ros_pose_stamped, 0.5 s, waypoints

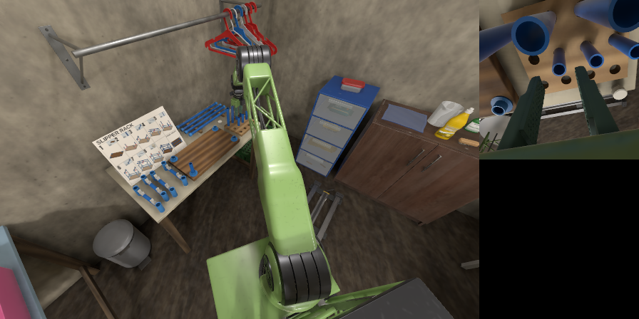R 1072 -189 119, 0 0 -100, 55 -84 0, 38. Base. Camera 14 169 890, 62 -22 -75, -33 -95 0
pose: {position: {x: 1.0721, y: -0.1887, z: 0.1186}, orientation: {x: -0.958, y: -0.286, z: 0.001, w: 0.001}}
gripper: {position: 0.0384}
base: {forward: 0.0000, left: 0.0000, turn_left: 0.000}

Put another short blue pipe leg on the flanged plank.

pose: {position: {x: 1.0717, y: -0.1887, z: 0.0649}, orientation: {x: -0.958, y: -0.286, z: -0.002, w: -0.001}}
base: {forward: 0.0000, left: -0.0001, turn_left: 0.000}
